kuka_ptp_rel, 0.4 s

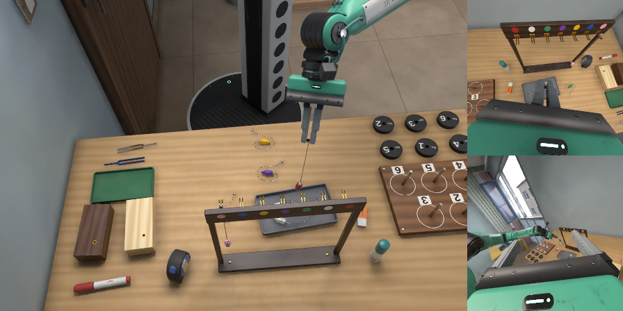R joints 39 -4 -24 109 -96 77 -19, 489 131 1429, -15 99 -7, 97 13 -22, 110. L joints -45 54 34 119 31 -60 -132, 405 638 1101, 53 37 -77, 55 -83 -2, 6. Torso joints 892. Camera 819 902 1770, -34 -43 -84, -73 68 -5

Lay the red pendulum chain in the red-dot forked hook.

L: PTP_REL {A1 6.54, A2 0.90, A3 -1.93, A4 -9.07, A5 -4.60, A6 -0.36, A7 7.03}
L: GRIP(4.1)
